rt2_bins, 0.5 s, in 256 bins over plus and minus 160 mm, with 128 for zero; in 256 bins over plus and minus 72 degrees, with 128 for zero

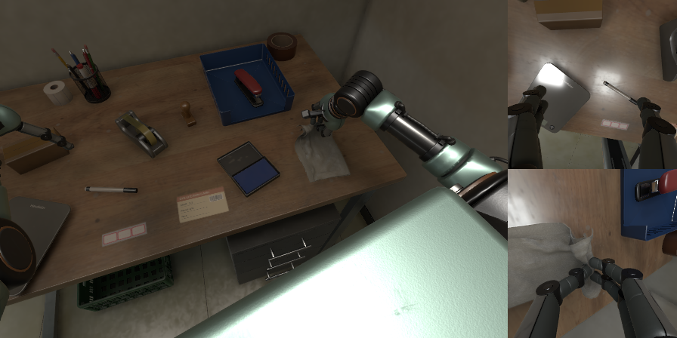R 502 -448 72, 48 -13 -87, 84 -22 50, 0, tips 0 -9 146, 12 4 146, -12 3 148. L 656 237 160, 0 0 -100, 0 -100 0, 126, tips 0 75 145, 12 -74 147, -12 -74 147. Camera 116 -34 647, 48 -26 -84, -47 -88 0

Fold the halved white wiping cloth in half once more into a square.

0 96 137 130 119 96 129 254 128 128 128 128 128 128 128 128 128 128 128 128 128 128 128 0 128 128 128 128 128 128 128 128 128
